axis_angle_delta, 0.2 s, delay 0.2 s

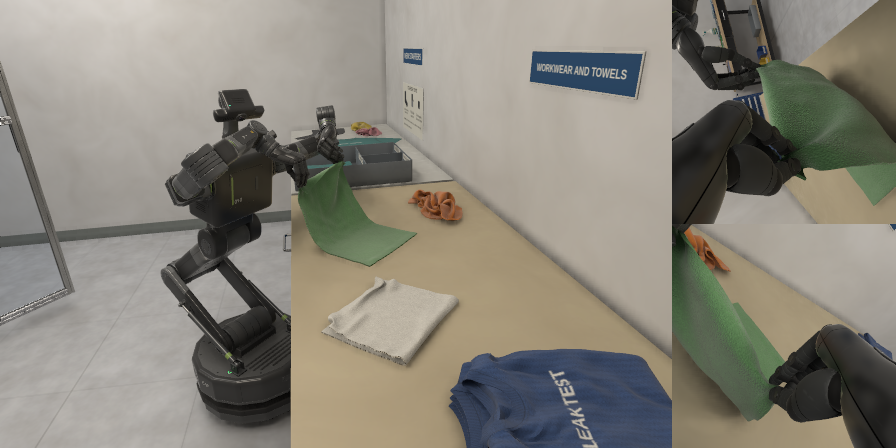R 362 38 1027, 19 9 -98, 89 41 21, 0, tips 16 40 124, 22 53 127, 3 49 125, -13 47 122, -28 49 109. L 355 258 1052, 78 1 -63, 7 99 10, 0, tips 20 -43 123, 23 -58 128, 2 -47 125, -12 -47 122, -28 -49 109. Base. Camera 1379 -1018 1458, -59 71 -37, 78 62 -6

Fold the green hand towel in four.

right position: -1.2 0.0 -0.9; rotation: -0.33 0.92 0.20 1.8; thumb: 0.3 3.3 -1.8; index: -0.4 -2.4 -1.1; middle: 0.2 -0.9 -0.5; little: 0.0 0.0 0.0
left position: -1.2 0.0 -0.8; rotation: 0.15 0.99 0.03 0.9; thumb: -0.1 -3.1 -1.6; index: -0.4 2.8 -1.2; middle: 0.2 0.8 -0.5; ring: 0.0 -0.1 0.0; little: 0.0 0.0 0.0
base: 0.0 0.0 0.0
